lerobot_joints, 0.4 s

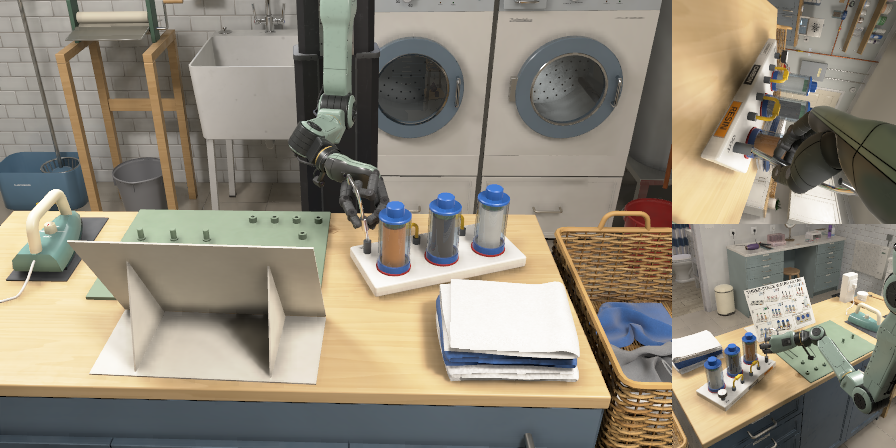R joints 15 0 106 60 -61 -126, 650 20 977, 88 -2 -47, 9 99 14, 11, tips 20 40 148, 31 70 150, 8 70 149, -13 52 67. Torso joints 719. Camera 1926 -94 1725, -86 3 -51, 5 100 -2
{"j1.pos": 15.3, "j2.pos": 0.4, "j3.pos": 105.6, "j4.pos": 59.9, "j5.pos": -61.5, "j6.pos": -126.4, "grip.pos": 9, "thumb_x.pos": 19.5, "thumb_y.pos": 40.5, "thumb_z.pos": 148.4, "index_x.pos": 30.8, "index_y.pos": 70.3, "index_z.pos": 149.7, "middle_x.pos": 8.5, "middle_y.pos": 70.3, "middle_z.pos": 149.4, "ring_x.pos": -13.4, "ring_y.pos": 52.2, "ring_z.pos": 67.1, "t1.pos": 718.7}

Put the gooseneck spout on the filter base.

{"j1.pos": 15.1, "j2.pos": -0.8, "j3.pos": 105.4, "j4.pos": 61.0, "j5.pos": -59.2, "j6.pos": -131.2, "grip.pos": 0, "thumb_x.pos": 21.4, "thumb_y.pos": 54.0, "thumb_z.pos": 144.6, "index_x.pos": 29.1, "index_y.pos": 64.0, "index_z.pos": 148.1, "middle_x.pos": 7.5, "middle_y.pos": 64.0, "middle_z.pos": 146.9, "ring_x.pos": -13.4, "ring_y.pos": 52.3, "ring_z.pos": 67.1, "t1.pos": 718.7}
